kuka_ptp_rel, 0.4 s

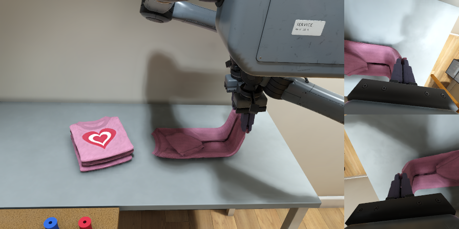R joints -10 14 -50 120 -9 -107 61, 212 -38 912, 0 -10 -99, 0 99 -10, 8. L joints 66 9 -101 94 -70 -24 -7, 343 -38 911, 0 -10 -99, 1 -99 10, 7. Torso joints 643. Base. Camera -527 294 1476, 81 -9 -57, -6 -100 6

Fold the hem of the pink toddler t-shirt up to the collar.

R: PTP_REL {A1 2.85, A2 -2.34, A3 -3.03, A4 -1.57, A5 -0.38, A6 -3.64, A7 2.70}
R: GRIP(5.1)
L: PTP_REL {A1 0.46, A2 4.41, A3 0.78, A4 4.54, A5 0.99, A6 0.05, A7 -0.77}
L: GRIP(5.2)
